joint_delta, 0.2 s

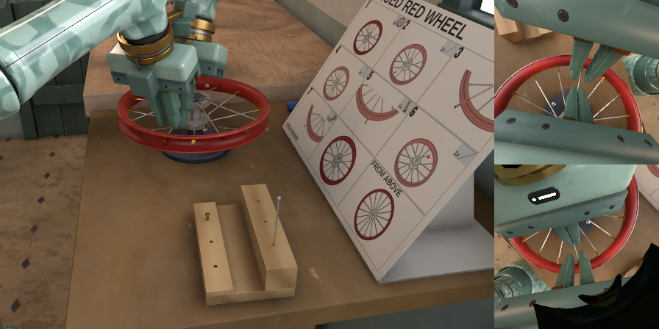R joints 95 -4 -69 69 -134 106 131, 541 130 98, 3 34 -94, 100 -7 0, 10. L joints 96 46 -76 96 -107 98 105, 543 167 79, -3 -41 -91, -100 7 0, 0. Torso joints 223. Base. Camera 806 -490 406, -19 84 -50, 97 24 3

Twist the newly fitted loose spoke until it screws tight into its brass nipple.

R486504496506495490504500 L500499500500500500501499 B500500500
